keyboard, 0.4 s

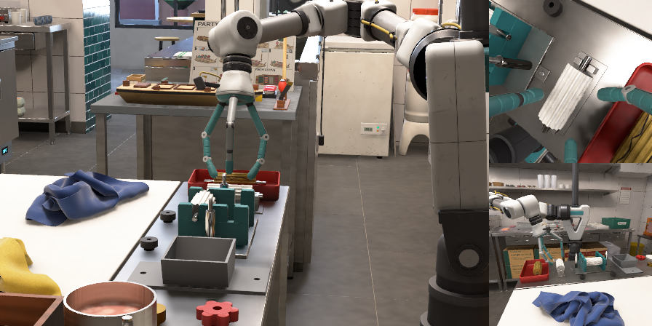R -19 388 1584, -3 93 -37, 9 37 92, 71, tips 0 -42 199, 36 21 199, -36 21 200. Base. Camera 1309, 0 23 97, 100 -2 0

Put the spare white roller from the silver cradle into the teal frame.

> a1 f28 s12
